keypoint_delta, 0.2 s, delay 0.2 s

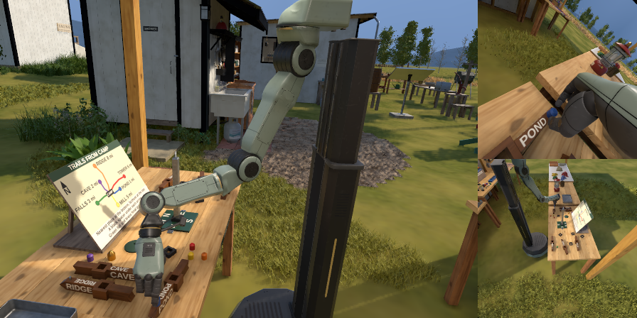R -213 673 698, -1 100 -4, 16 -4 -99, 15, tips 20 35 147, 20 84 149, 9 53 79, -13 50 71. Base. Camera 740, 2 33 94, 100 -5 0

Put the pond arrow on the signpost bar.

R505486506480500504504499488t500489502i500507501m500498509r500499507
